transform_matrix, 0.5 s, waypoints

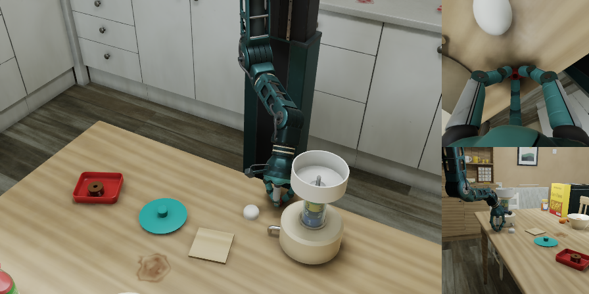R 325 244 17, 0 0 -100, -95 -30 0, 16, tips 0 -16 153, 13 8 153, -16 9 153. Camera 1231 670 1009, -64 -44 -63, -56 83 -1
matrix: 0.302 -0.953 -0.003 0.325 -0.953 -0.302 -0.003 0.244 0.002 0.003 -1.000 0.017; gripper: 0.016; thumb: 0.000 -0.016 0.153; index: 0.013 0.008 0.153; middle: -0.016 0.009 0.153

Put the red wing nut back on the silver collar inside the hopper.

matrix: 0.310 -0.951 -0.002 0.325 -0.951 -0.310 -0.002 0.245 0.002 0.003 -1.000 0.035; gripper: 0.000; thumb: 0.000 -0.008 0.150; index: 0.004 0.003 0.148; middle: -0.004 0.002 0.147
